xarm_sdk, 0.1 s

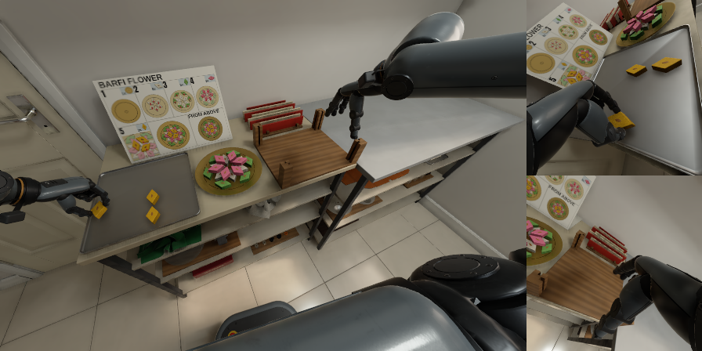R 498 -346 229, 0 0 -100, 100 0 0, 96, tips 17 -13 122, 29 106 123, 6 107 125, -18 107 121. L 529 395 41, 0 1 -100, -77 64 1, 16, tips 16 -22 123, 25 -64 125, 6 -44 71, -13 -40 64. Camera 127 -19 497, 65 -17 -74, -25 -97 0
right.set_servo_cartesian([498.1, -345.9, 229.3, -180.0, 0.0, 90.0])
right.set_gripper_position(850)
right.move_thumb(16.8, -12.7, 121.9)
right.move_index(29.1, 106.0, 123.5)
right.move_middle(5.6, 107.0, 124.6)
right.move_ring(-18.0, 106.8, 121.1)
left.set_servo_cartesian([529.1, 394.9, 41.1, 179.6, 0.3, -130.0])
left.set_gripper_position(138)
left.move_thumb(16.1, -21.8, 123.5)
left.move_index(25.1, -64.2, 125.2)
left.move_middle(5.6, -43.7, 71.5)
left.move_ring(-13.2, -40.3, 63.6)

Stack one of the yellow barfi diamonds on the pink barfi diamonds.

right.set_servo_cartesian([497.8, -346.5, 229.1, -180.0, 0.0, 89.9])
left.set_servo_cartesian([531.0, 382.0, 66.0, 179.6, 0.3, -133.0])
left.set_gripper_position(4)
left.move_thumb(17.4, -30.6, 122.7)
left.move_index(24.1, -55.4, 123.2)
left.move_middle(5.6, -43.7, 69.1)
left.move_ring(-13.2, -40.3, 61.3)
